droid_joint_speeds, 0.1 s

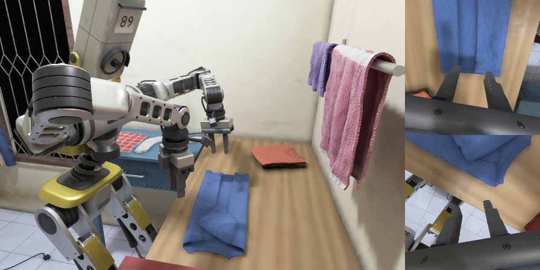R joints 123 26 -117 120 -68 68 26, 341 -75 152, 0 0 -100, 82 -57 0, 36. L joints 110 68 -106 132 -90 84 -27, 354 245 142, 14 0 -99, -99 0 -14, 40. Torso joints 326. Base. Camera 660 -657 563, -36 86 -36, 92 39 1

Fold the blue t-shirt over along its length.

[-0.16, -0.07, -0.04, -0.53, 0.01, 0.11, -0.16, 0.67, -0.08, -0.44, 0.11, 0.02, 0.11, -0.04, 0.02, 0.64, 0.000, 0.000, 0.000, 0.00]
